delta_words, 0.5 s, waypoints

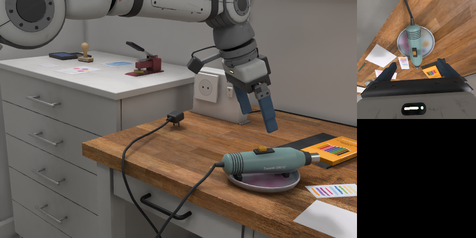R 165 228 774, 36 93 9, -23 0 97, 110. Camera 366, 1 30 96, 100 -3 0

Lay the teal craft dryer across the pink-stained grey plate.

R left 4 up 11 tipaway 0
